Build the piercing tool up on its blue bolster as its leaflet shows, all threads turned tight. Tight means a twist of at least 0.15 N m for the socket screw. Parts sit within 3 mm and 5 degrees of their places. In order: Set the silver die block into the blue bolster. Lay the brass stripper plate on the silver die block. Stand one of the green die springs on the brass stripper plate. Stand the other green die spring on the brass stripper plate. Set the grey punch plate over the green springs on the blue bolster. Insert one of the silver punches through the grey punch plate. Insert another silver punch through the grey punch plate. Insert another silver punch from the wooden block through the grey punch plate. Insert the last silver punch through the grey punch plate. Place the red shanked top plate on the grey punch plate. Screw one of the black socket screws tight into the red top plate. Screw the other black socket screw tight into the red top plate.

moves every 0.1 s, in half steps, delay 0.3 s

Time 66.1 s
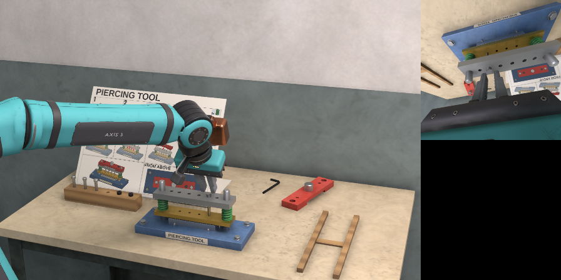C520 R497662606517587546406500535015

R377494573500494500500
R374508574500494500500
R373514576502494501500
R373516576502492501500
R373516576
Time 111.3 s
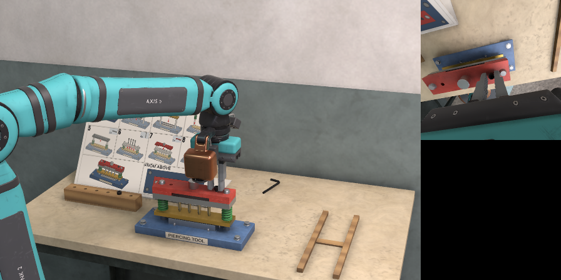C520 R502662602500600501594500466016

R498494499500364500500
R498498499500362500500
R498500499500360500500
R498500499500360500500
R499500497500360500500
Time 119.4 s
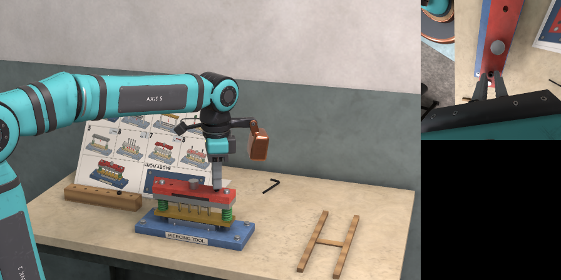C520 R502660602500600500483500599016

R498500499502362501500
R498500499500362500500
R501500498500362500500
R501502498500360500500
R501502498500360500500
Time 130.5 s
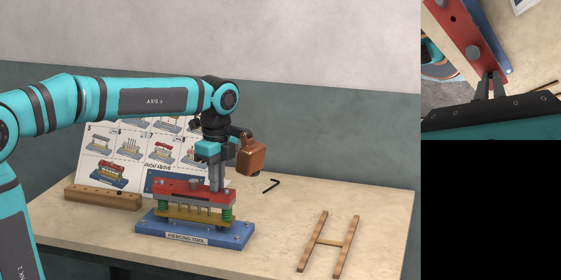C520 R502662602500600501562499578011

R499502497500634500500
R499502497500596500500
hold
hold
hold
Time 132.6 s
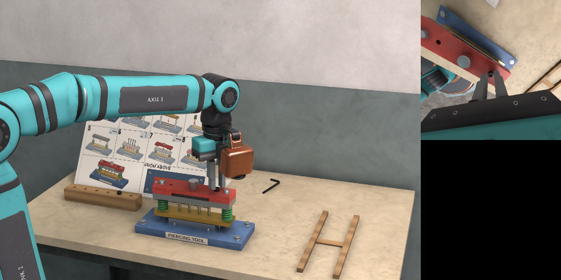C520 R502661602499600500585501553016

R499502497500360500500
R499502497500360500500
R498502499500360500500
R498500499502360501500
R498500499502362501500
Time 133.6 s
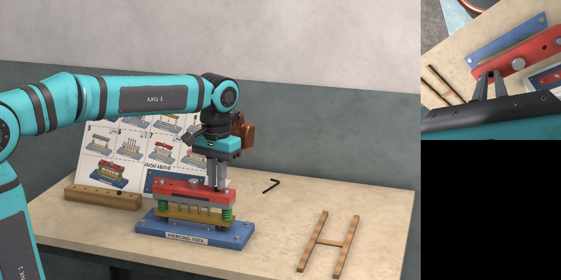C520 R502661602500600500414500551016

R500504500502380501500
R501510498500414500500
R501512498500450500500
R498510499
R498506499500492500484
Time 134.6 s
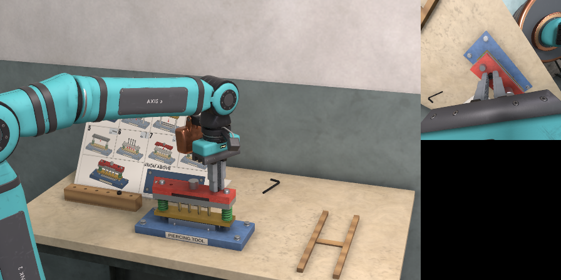C520 R502662602500600500423500436011

R498502499500606500500
R498502499500628500500
R499502497500634500500
R499502497500636500500
R499502497500638500500
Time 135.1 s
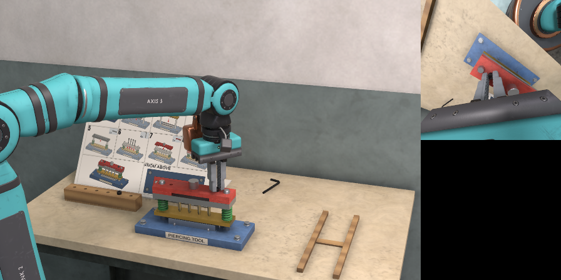C520 R502662602500600500408500462011

R499502497500638500500
R499502497500638500500
R499502497500636500500
R499502497498636499500
R499502497498638499500
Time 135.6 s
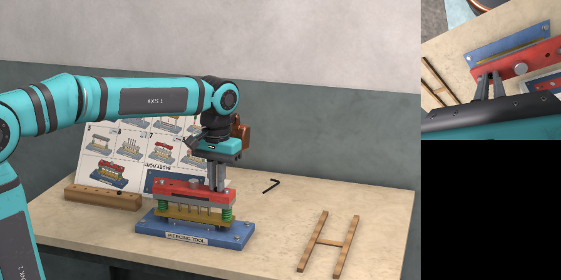C520 R502662602500600500418500557011

R499502497498636499500
R499502497498636499500
R499502497500636500500
R499502497500638500500
R499502497499638502500
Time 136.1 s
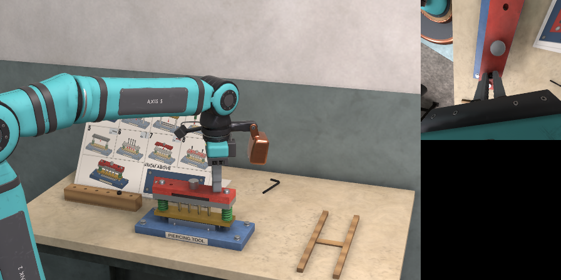C520 R502662602500600500494500600011

R499502497499636502500
R499502497499636502500
R499502497499636502500
R499502497499638502500
R500502496497638501500
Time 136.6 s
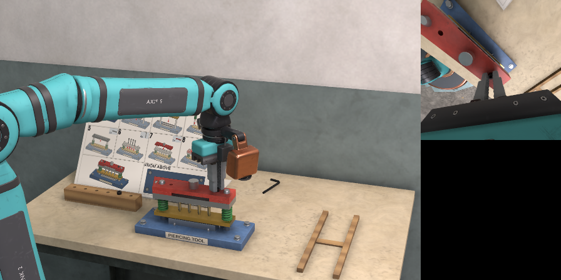C520 R502662602500600501586500551011

R500502496497614501500
R499502497500572500500
hold
hold
hold
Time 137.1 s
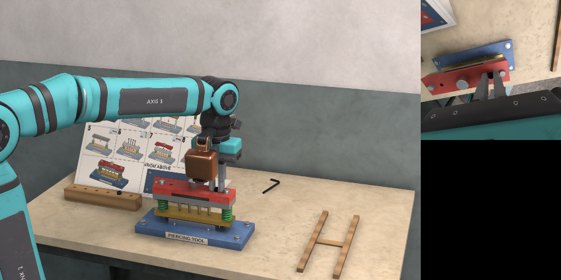C520 R502662602500600500591500458012

hold
R501502498500500500510
R501502498500500500503
R501500498
R502486497
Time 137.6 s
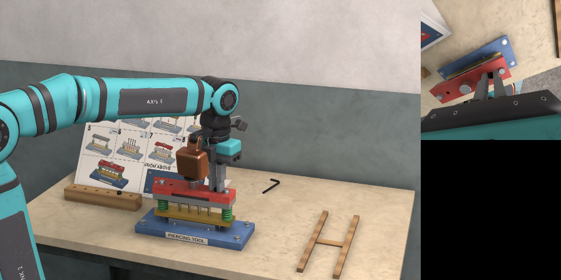C520 R502662602500600500584500445012

R500470500498496499500
R495454509494478499500
R488452521489454499509
R482460536484424496500
R478474547479402493500
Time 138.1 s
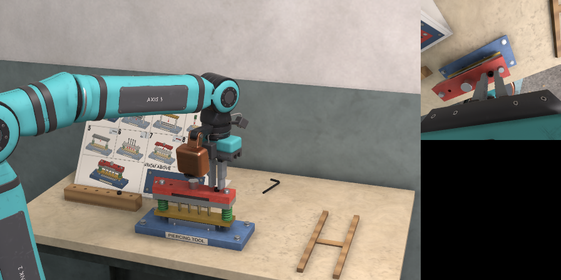C520 R502659602500600500584500446015

R475488557476388489500
R477498563476382486500
R478504565478380481500
R478508565482378479500
R477512567486378476500
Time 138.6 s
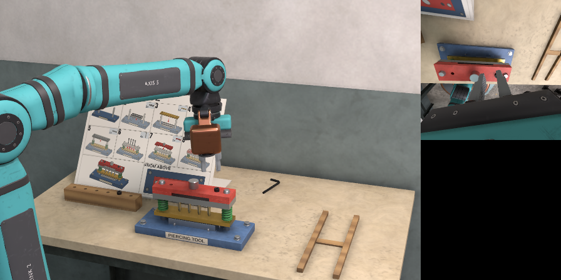C520 R498653611508599488600493505024

R476514569491378475500
R473516570497378476500
R467514568502376480500
R460514565504376484500
R455514560507378488500
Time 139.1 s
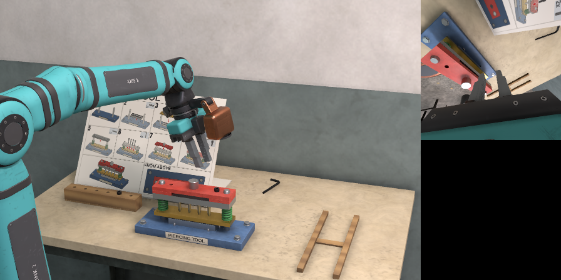C520 R493655626533594495556485581024

R452516553509382491500
R451516546507388495500
R448514540505392498500
R445514533503394502500
R441514529501392503500
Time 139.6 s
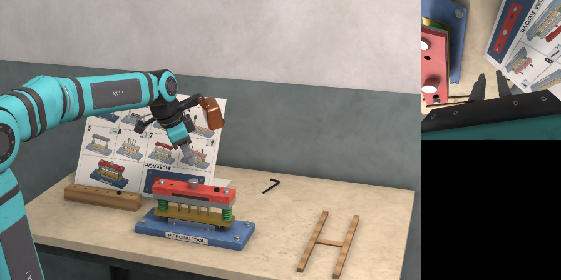C520 R485658639532591528470481594024

R435516523498388503500
R430516518494384503500
R428518510488382500500
R426518505485382498500
R426518498482382495500
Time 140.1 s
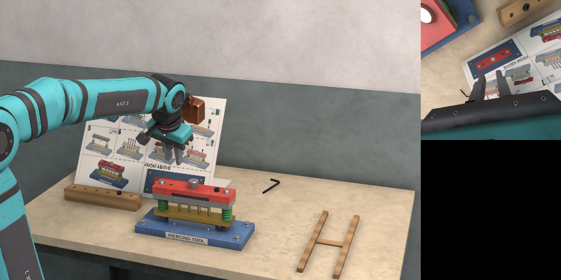C520 R474660646506591542416482551024

R426518493483382490500
R430518491483382486500
R431520489486384481500
R434524491489384478500
R434526491493384476500
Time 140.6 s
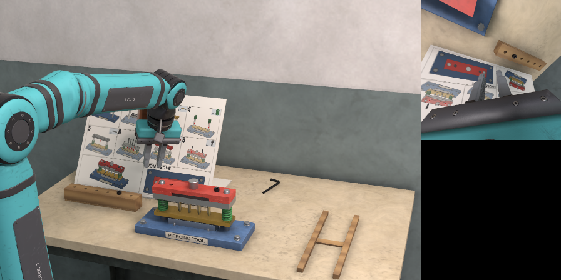C520 R457665647479596520408488463024

R437530495497382476500
R440538497502388476500
R445546499504396480500
R454552500507416483500
R469558499506442490500
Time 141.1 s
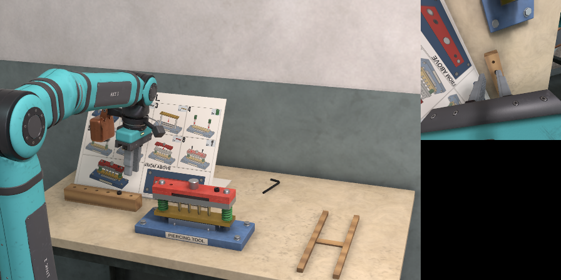C520 R444670646490599499467496406024

R482554499503468495500
R492548498501486498500
R497534498
R499520497
hold
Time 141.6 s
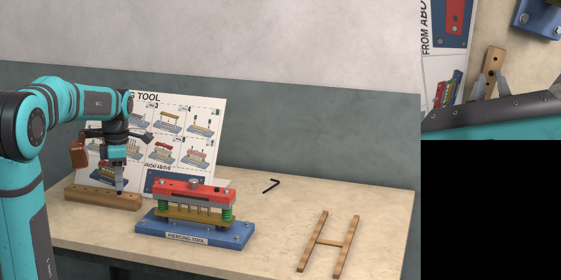C520 R436681646500600500515500401024

hold
hold
R498502499500500500476
hold
hold
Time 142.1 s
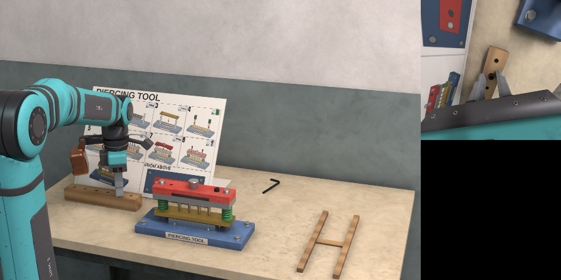C520 R436684646500600500516500401024

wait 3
R499500497
R499486497
R501468498
R502440497
R506418494
R524404477500494500500
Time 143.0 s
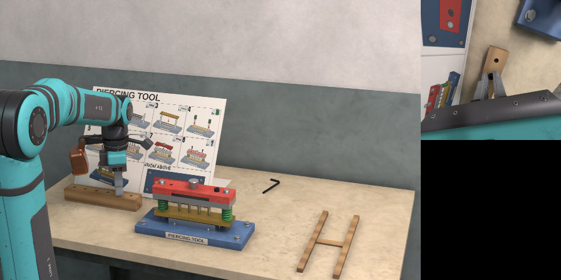C520 R436684646500600500516500401012

R546400459500490500500
R574412433500484500500
R592428416500480500500
R607442406501476498500
R612448402499476497500
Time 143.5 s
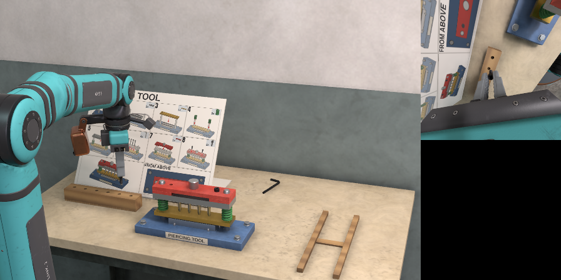C520 R439667643500600500519500402012

R608456404499476497500
R602462408498478499500
R586484424498482499500
R568506439499486497500
R542524462499490497500
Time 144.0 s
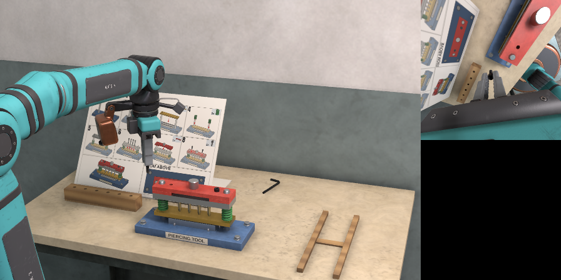C520 R460654625499600501534501406012

R522530480
R507526492498498499500
hold
hold
hold
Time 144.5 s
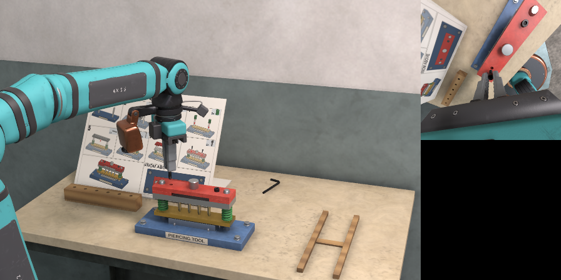C520 R473654613500600501544501410012

hold
R500508500
R500514500
R498524499
R498530499
R499530497
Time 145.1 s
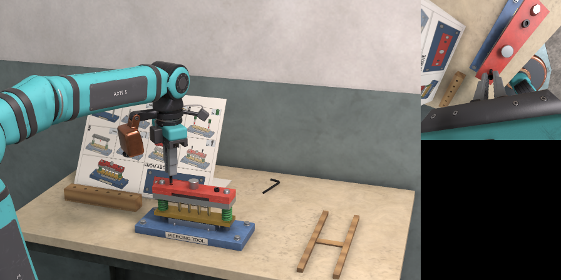C520 R474656613500600500544500410012

R499526497
hold
R498510499
hold
hold
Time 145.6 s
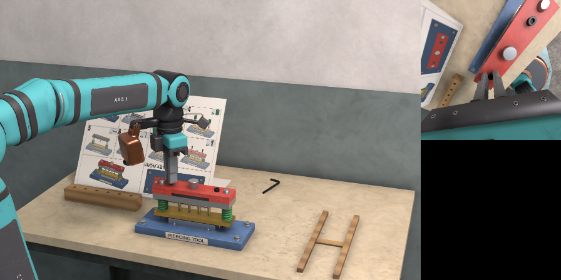C520 R474661613500600500544500410012

R498504499500544500500
R498504499500590500500
R498504499500624500500
R498504499500634500500
R498504499500638500500
R498504499500638500500
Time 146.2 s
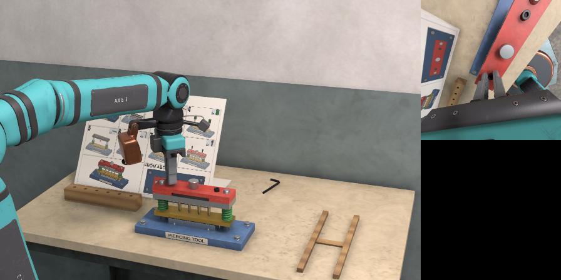C520 R474662613500600500525500403012

R498504499500640500500
R500504500500640500500
R500504500500640500500
R500504500501638498500
R500504500501638498500
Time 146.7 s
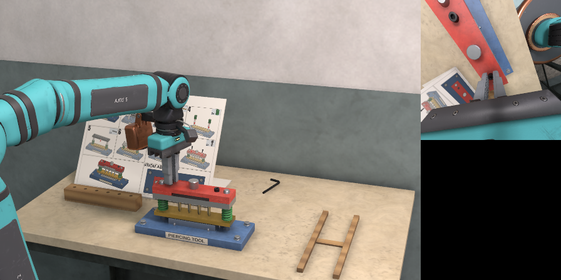C520 R474662613500600499440500420012

R500504500501638498500
R500504500501640498500
R500504500501640498500
R500504500501640498500
R500504500501638498500
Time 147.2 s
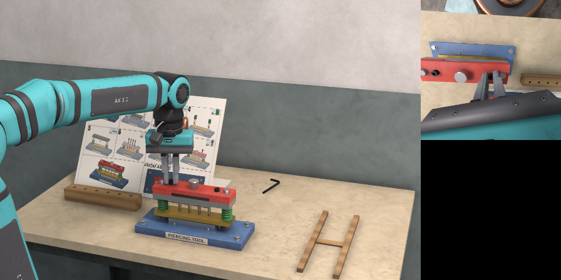C520 R474662613500600499402500518012

R500504500500638500500
R500504500500638500500
R500504500500640500500
R500504500498640499500
R500504500498640499500
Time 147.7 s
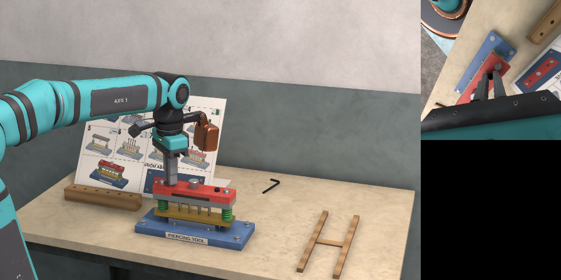C520 R474662613500600500463500593012

R500504500500638500500
R500504500500638500500
R498504499500638500500
R498504499500640500500
R498504499500640500500
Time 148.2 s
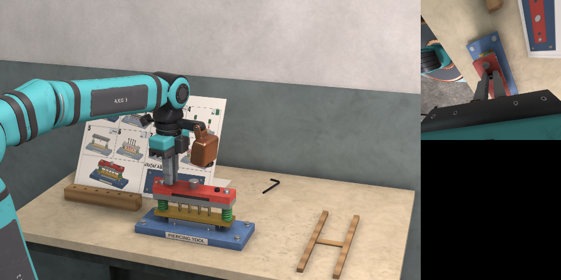C520 R474662613500600500559500581012

R498504499500638500500
R498504499499608502500
hold
R498504499500526500500
hold
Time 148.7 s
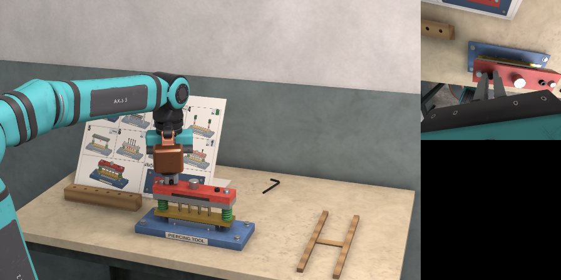C520 R474662613501600500600499493012

hold
hold
R498504499500500500510
R498504499500500500504
R496502500501486503500
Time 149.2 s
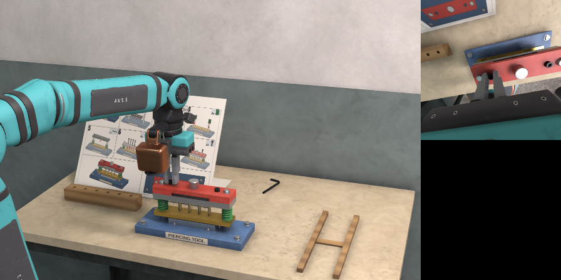C520 R474662613501600500594499466012

R497492498501446503500
R498484499499402502500
R498486499500374500500
R500492500500364500500
R498498499500362500500
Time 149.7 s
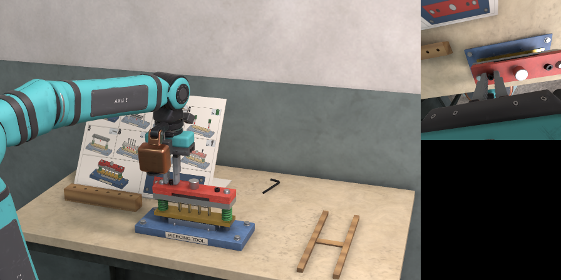C520 R474662613500600500597500475016

R499500497500360500500
R499502497501360498500
R499502497502360501500
R498502499502362501500
R500500500500362500500
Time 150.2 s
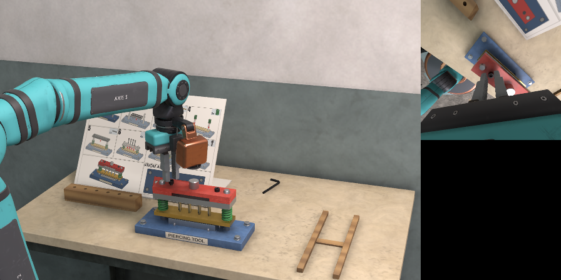C520 R474660613500600499576501565016

R500500500501362498500
R501500498501360498500
R499502497502360501500
R499502497500360500500
R498502499500360500500
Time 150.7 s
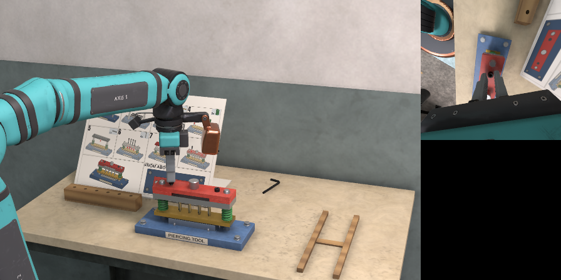C520 R474660613500600500484500599016

R498500499500360500500
R500500500500362500500
R501502498502362501500
R501502498502362501500
R499502497500360500500
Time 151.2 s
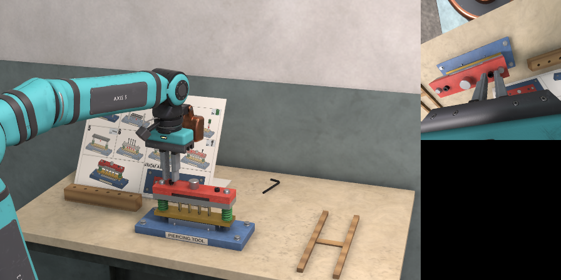C520 R474660613500600500407500538016

R498502499500360500500
R498502499500360500500
R500502500499362502500
R500500500500362500500
R500502500500366500500
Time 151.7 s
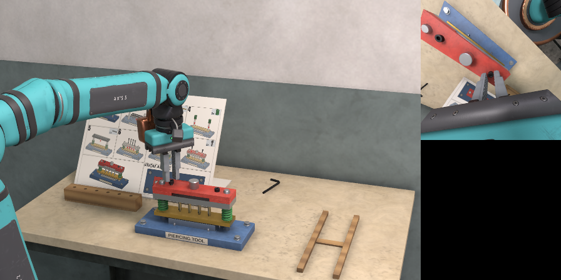C520 R474660613500600500419501441016

R499508497500396500500
R499514497498432499500
R499512497498466499500
R498508499500486500484
hold
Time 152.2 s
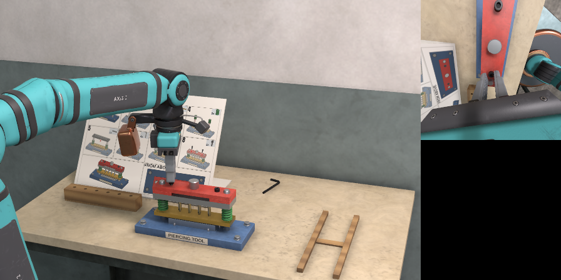C520 R474660613500600501503501400016

hold
hold
R500504500500508500500
R500504500500546500500
R500504500500592500500
R498504499500624500500
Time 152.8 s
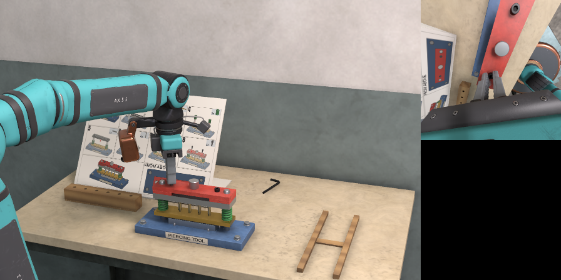C520 R474661613500600500518500402011

R498504499500638500500
R498504499500642500500
R498504499500644500500
R498504499500644500500
R498504499500642500500
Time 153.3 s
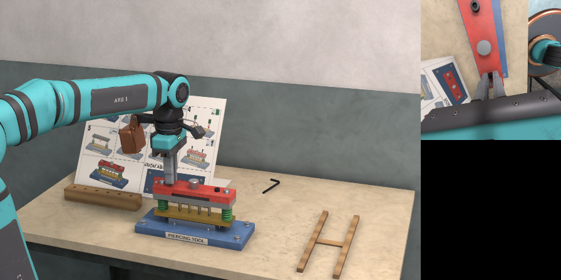C520 R474661613500600500458500409011

R498504499501642498500
R498504499501642498500
R498504499501644498500
R498504499500644500500
R498504499500644500500
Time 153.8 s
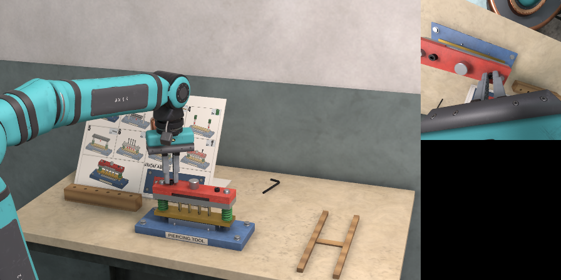C520 R474661613500600500401500490011

R498504499500644500500
R498504499500644500500
R498504499500642500500
R498504499500642500500
R498504499500642500500
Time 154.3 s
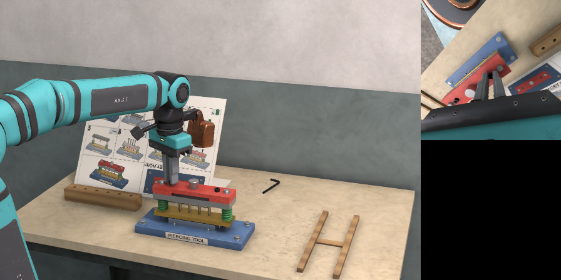C520 R474662613500600500441500581011

R498504499500644500500
R498504499500644500500
R498504499500644500500
R498504499500644500500
R498504499500644500500
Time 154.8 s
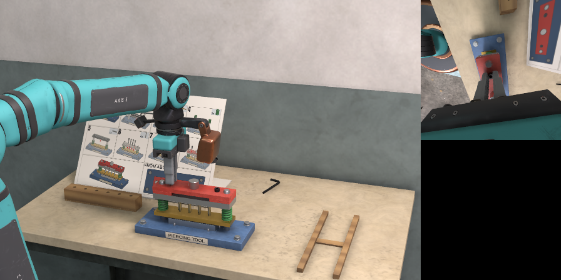C520 R474662613500600500539500592011

R498504499500642500500
R498504499500640500500
R498502499499606502500
R498502499499562502500
hold
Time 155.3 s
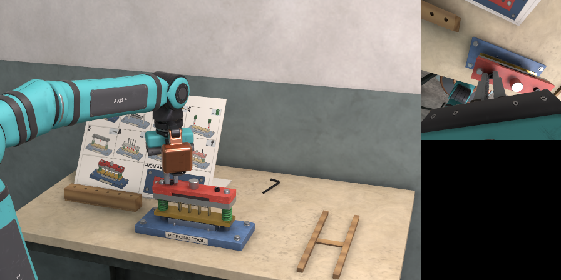C520 R474662613500600500599499512011

hold
hold
hold
R498502499500500500510
R498502499500500500505
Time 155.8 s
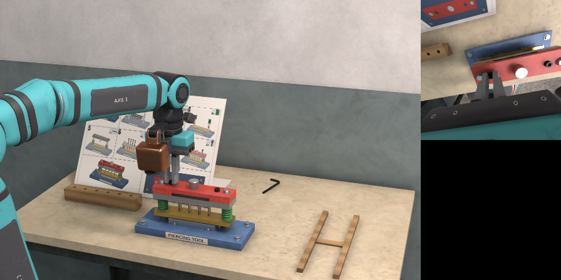C520 R474662613500600500594500466011

hold
hold
R500500500502482501500
R500494500502440501500
R498490499500400500500
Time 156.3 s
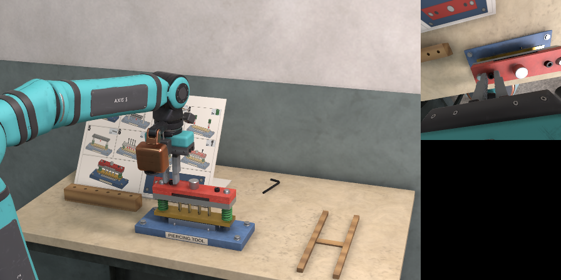C520 R474662613500600500594500466015

R498490499500374500500
R498496499500364500500
R500500500500362500500
R501500498500360500500
R501500498501360498500
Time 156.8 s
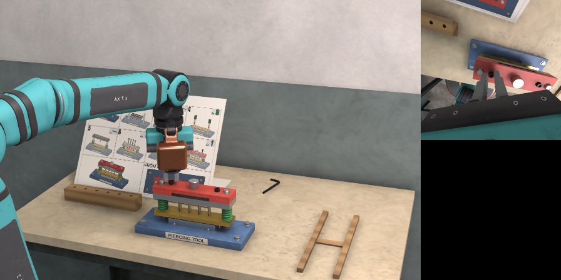C520 R474660613500600500598500521016

R499500497503360499500
R498502499502360501500
R498502499500362500500
R498502499500362500500
R499500497501362498500
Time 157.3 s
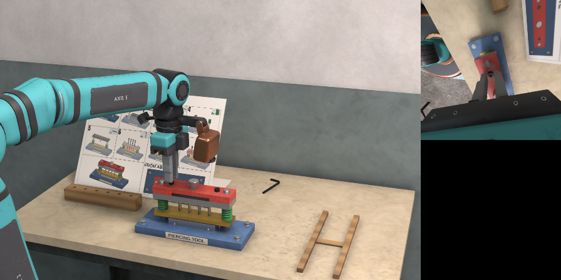C520 R474660613500600500532500595016

R499500497500360500500
R501500498500360500500
R500502500500360500500
R500502500502360501500
R498502499502360501500
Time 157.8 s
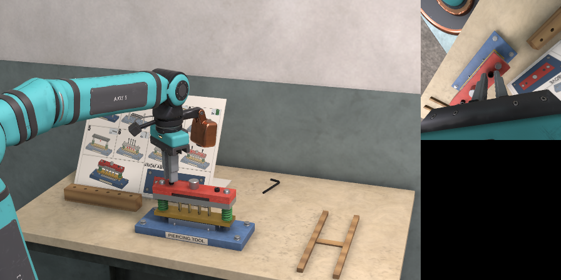C520 R474660613500600500436500577016

R499502497502362501500
R499502497500362500500
R499502497500362500500
R500500500500360500500
R500500500500360500500
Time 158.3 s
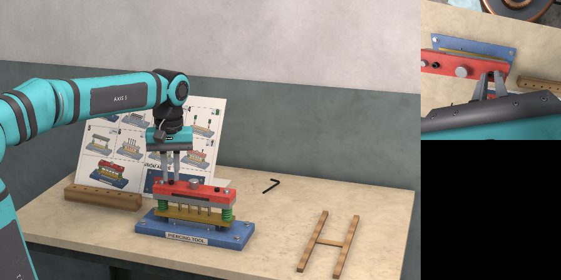C520 R474660613500600500401500486016

R500500500500360500500
R499502497500362500500
R499504497500370500500
R499508497500400500500
R500512500500436500500
